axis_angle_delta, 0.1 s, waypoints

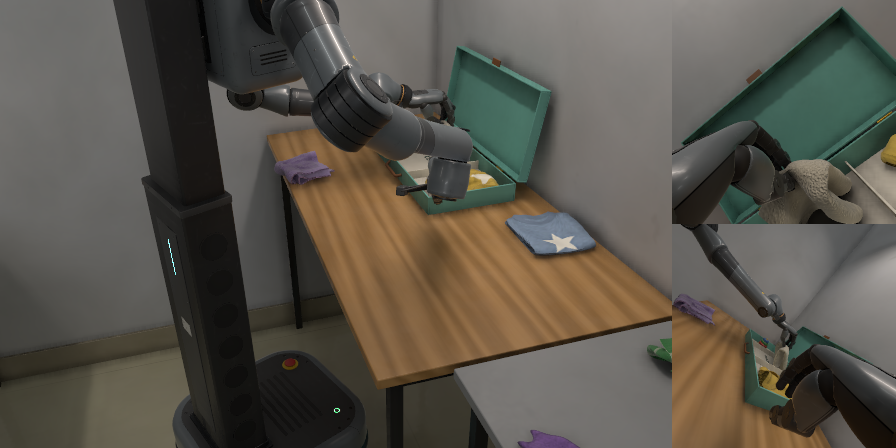R 360 -259 109, 35 36 -87, 60 63 50, 21, tips 17 28 123, 25 66 124, 6 65 125, -14 68 121. L 658 20 116, 46 -19 -87, -80 32 -50, 4, tips 16 -36 124, 24 -56 125, 6 -57 126, -12 -45 119. Base. Camera -523 -1154 725, 49 72 -48, 81 -58 -5

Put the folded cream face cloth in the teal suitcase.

right position: -0.1 0.0 0.1; rotation: 0.01 0.95 0.30 0.2; gripper: 2.2; index: 0.0 0.0 0.1; middle: 0.0 0.0 0.0; ring: 0.0 0.0 0.0
left position: -1.6 0.9 -0.9; rotation: -0.81 -0.28 -0.51 0.2; gripper: 0.0; thumb: 0.7 -3.8 -2.0; index: -0.2 2.4 -1.2; middle: 0.0 1.3 -0.7; ring: 0.0 0.0 0.0
